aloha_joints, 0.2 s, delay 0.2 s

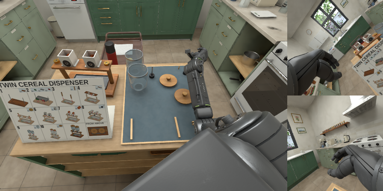R joints 11 24 29 85 -38 -40 111, 516 -656 189, 82 -40 -41, -30 -91 30, 26, tips 13 20 105, 20 58 106, 5 58 105, -8 34 55, -18 32 50. L joints 116 73 -94 96 103 -52 -9, 572 330 455, 36 -11 -93, -79 50 -36, 16, tips 13 -25 105, 20 -53 105, 5 -54 106, -8 -34 55, -18 -33 50. Torso joints 850. Base. Head -33 52. Camera 116 -40 633, 52 -33 -79, -54 -84 0
[2.033, 1.270, -1.645, 1.672, 1.794, -0.900, -0.156, 0.20, 0.013, -0.025, 0.105, 0.020, -0.053, 0.105, 0.005, -0.054, 0.106, -0.008, -0.034, 0.055, -0.018, -0.033, 0.050, 0.196, 0.421, 0.511, 1.483, -0.664, -0.694, 1.945, 0.32, 0.013, 0.020, 0.105, 0.020, 0.058, 0.106, 0.005, 0.058, 0.105, -0.008, 0.034, 0.055, -0.018, 0.032, 0.050, 0.850, 0.000, 0.000, 0.000, -0.567, 0.908]

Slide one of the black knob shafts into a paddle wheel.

[2.034, 1.270, -1.644, 1.673, 1.794, -0.900, -0.155, 0.21, 0.013, -0.024, 0.105, 0.020, -0.053, 0.105, 0.005, -0.053, 0.106, -0.008, -0.034, 0.055, -0.018, -0.033, 0.050, 0.215, 0.195, 0.588, 1.465, -0.882, -0.795, 2.246, 0.32, 0.013, 0.020, 0.105, 0.020, 0.058, 0.106, 0.005, 0.058, 0.106, -0.008, 0.034, 0.056, -0.018, 0.032, 0.050, 0.850, 0.000, 0.000, 0.000, -0.567, 0.907]
